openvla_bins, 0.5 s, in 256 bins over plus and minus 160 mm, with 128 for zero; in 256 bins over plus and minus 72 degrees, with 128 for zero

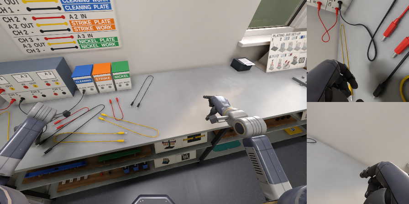R 276 28 635, -15 26 95, 0 -96 27, 72, tips 15 -12 123, 16 105 124, 6 44 74, -10 40 66, -21 39 60. L -567 186 575, -30 91 28, 84 39 -38, 10, tips 18 -29 106, 18 -65 108, 7 -43 74, -10 -40 66, -21 -39 60. Base. Head 0 46. Camera 583, 0 -70 -72

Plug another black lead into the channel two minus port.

128 128 128 128 128 128 189 128 128 128 128 128 128 128 128 128 128 128 128 128 128 128 132 137 144 109 119 137 27 128 128 128 128 128 128 128 128 128 128 128 128 128 128 128 128 128 128 128 128
